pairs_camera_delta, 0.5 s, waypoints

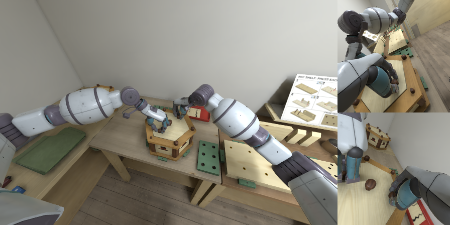R 67 20 742, -3 72 69, -59 -57 57, 13, tips 21 41 153, 34 76 155, 9 73 154. L -56 97 653, 5 75 66, -100 3 5, 14, tips 22 -41 153, 33 -76 155, 8 -75 154. Base. Head 12 41. Camera 682, 0 -75 -66

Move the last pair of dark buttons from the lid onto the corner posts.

R: position x=+36 y=-37 z=+15 rotation rx=+0.1 ry=+0.0 rz=+0.0 grip=-13 thumb thumb_x=+1 thumb_y=+9 thumb_z=-2 index index_x=-1 index_y=-6 index_z=-2 middle middle_x=+0 middle_y=-4 middle_z=-2 | L: position x=-39 y=+10 z=-39 grip=-13 thumb thumb_x=+1 thumb_y=-9 thumb_z=-2 index index_x=+0 index_y=+6 index_z=-2 middle middle_x=+0 middle_y=+4 middle_z=-1 | base forward=+0 left=+0 turn_left=+0.0
